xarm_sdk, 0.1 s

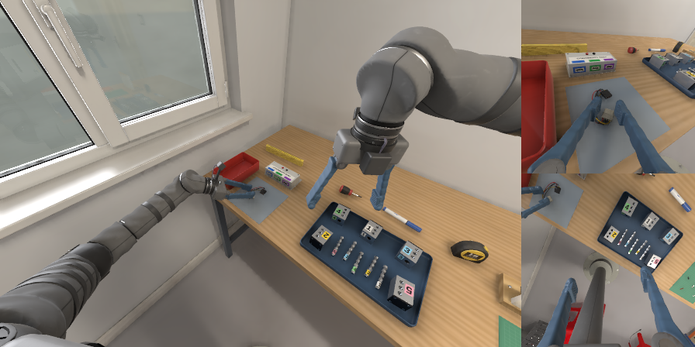R 400 -115 314, 0 0 -100, 15 -99 0, 124. L 648 155 36, 41 -79 -46, -88 -47 1, 27. Camera 103 14 634, 74 13 -66, 17 -99 0
right.set_servo_cartesian([399.5, -114.8, 314.3, -179.9, 0.0, 8.4])
right.set_gripper_position(850)
left.set_servo_cartesian([647.8, 154.8, 36.3, 178.9, -62.7, -61.2])
left.set_gripper_position(186)

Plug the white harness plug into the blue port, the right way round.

right.set_servo_cartesian([399.6, -114.9, 314.3, -179.9, 0.0, 8.3])
left.set_servo_cartesian([648.3, 155.3, 34.9, 180.4, -67.9, -62.5])
